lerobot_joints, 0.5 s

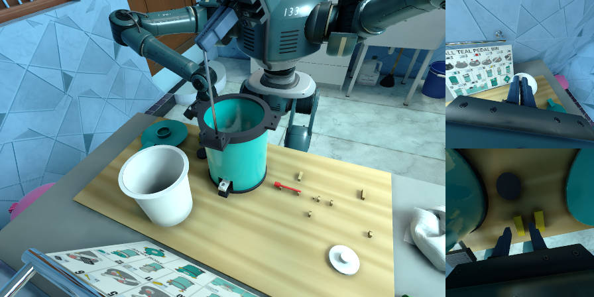R joints 101 38 -119 127 -96 67 89, 333 -131 47, 0 0 -100, -2 -100 0, 36. L joints 123 32 -90 103 -103 59 53, 529 7 444, 75 -43 -50, -51 -86 -1, 5. Torso joints 360. Base. Camera 874 213 583, -62 -36 -70, -42 90 -9
{"right_j1.pos": 100.7, "right_j2.pos": 37.8, "right_j3.pos": -118.7, "right_j4.pos": 126.5, "right_j5.pos": -96.5, "right_j6.pos": 67.4, "right_j7.pos": 89.3, "right_grip.pos": 33, "left_j1.pos": 123.2, "left_j2.pos": 31.8, "left_j3.pos": -89.6, "left_j4.pos": 103.3, "left_j5.pos": -103.0, "left_j6.pos": 58.8, "left_j7.pos": 53.1, "left_grip.pos": 4, "t1.pos": 359.8, "forward.pos": 0.0, "left.pos": 0.0, "turn_left.pos": 0.0}

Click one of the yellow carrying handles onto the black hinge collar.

{"right_j1.pos": 97.7, "right_j2.pos": 36.9, "right_j3.pos": -120.1, "right_j4.pos": 125.1, "right_j5.pos": -99.9, "right_j6.pos": 65.8, "right_j7.pos": 91.1, "right_grip.pos": 0, "left_j1.pos": 121.4, "left_j2.pos": 33.2, "left_j3.pos": -90.1, "left_j4.pos": 106.0, "left_j5.pos": -106.0, "left_j6.pos": 57.2, "left_j7.pos": 55.9, "left_grip.pos": 0, "t1.pos": 359.8, "forward.pos": -0.1, "left.pos": 0.1, "turn_left.pos": 0.0}
